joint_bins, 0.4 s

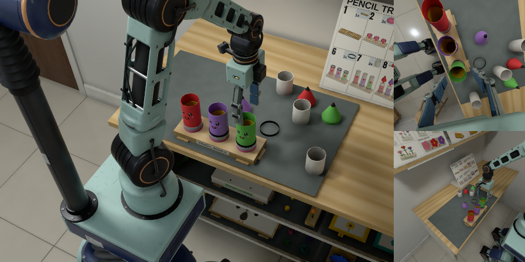R joints 26 10 16 125 -5 45 -93, 389 -74 179, 0 -1 -100, 100 -7 0, 75. Torso joints 340. Base. Camera -486 -511 1189, 55 38 -74, 50 -86 -8

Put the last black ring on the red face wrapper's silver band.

116 145 115 99 129 139 205 138 128 128 128 128
